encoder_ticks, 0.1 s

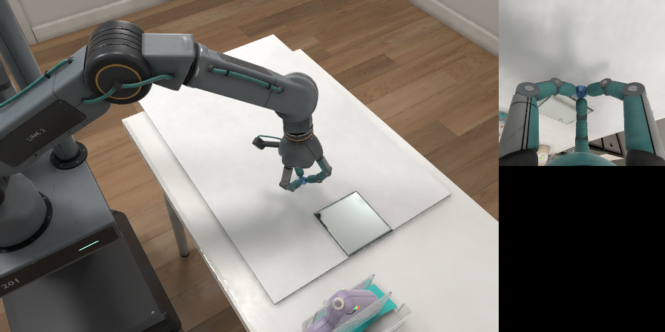R joints -67 50 68 -21 63 -52, 331 598 54, 11 11 -99, -25 97 8, 18, tips 0 -19 133, 15 8 133, -15 8 133. Torso joints 369. Camera 766 186 840, -53 33 -78, 53 85 0
1288,2619,2817,1808,2768,1454,18,0,-19,133,15,8,133,-15,8,133,369

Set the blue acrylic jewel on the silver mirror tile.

1326,2684,2685,1786,2792,1412,3,0,-15,131,10,5,130,-9,5,130,369
